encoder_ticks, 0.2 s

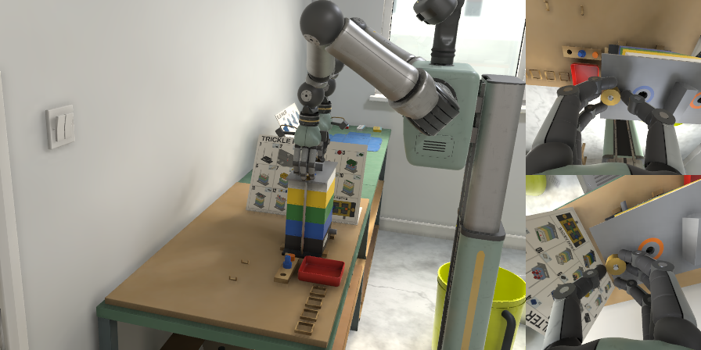R joints 121 28 -111 128 -69 18 114, 400 -105 290, 0 0 -100, 27 96 0, 28, tips 0 -19 145, 23 16 146, 0 27 147, -23 7 143. L joints 129 26 -121 130 -59 19 -79, 398 109 289, 0 -1 -100, 3 -100 1, 29, tips 0 20 144, 23 -4 140, 0 -27 147, -23 -15 144. Torso joints 774. Base. Camera 105 1603 739, 26 -92 -29, -96 -29 4
3428,2370,782,3509,1265,2250,3347,28,0,-19,145,23,16,146,0,27,147,-23,7,143,3520,2348,671,3525,1382,2269,1148,29,0,20,144,23,-4,140,0,-27,147,-23,-15,144,774,0,0,2048

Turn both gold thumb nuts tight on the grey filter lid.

3429,2371,782,3508,1265,2250,3346,44,0,-29,145,23,32,146,0,32,146,-23,24,146,3520,2348,671,3525,1382,2269,1148,43,0,31,145,23,-23,146,0,-30,147,-23,-31,146,774,0,0,2048
